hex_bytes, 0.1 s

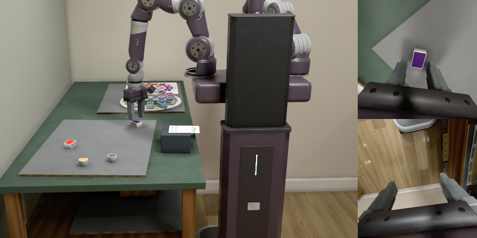R 294 560 2069, 0 100 0, -100 0 -4, 94. L -183 583 1757, 0 100 1, -72 0 -70, 43. Base. Camera 637, 0 32 95, 100 0 0

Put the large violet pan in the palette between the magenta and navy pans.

8008008008008008000008008008008008008008B6800800800
